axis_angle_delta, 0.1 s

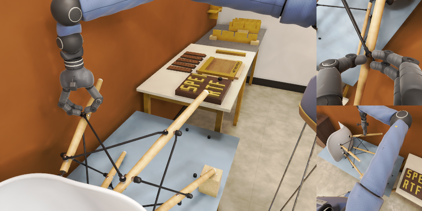R 915 -256 399, 0 1 -100, 100 2 0, 8, tips 0 -16 159, 15 15 160, -15 13 159. Base. Camera 686 528 889, -5 -86 -51, -100 6 0

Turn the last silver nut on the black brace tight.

position: 0.2 0.1 0.1; rotation: 0.02 -0.02 1.00 23.5; gripper: 0.9; thumb: 0.0 0.0 0.0; index: 0.0 0.0 0.0; middle: 0.0 0.1 0.1
base: 0.0 0.0 0.0
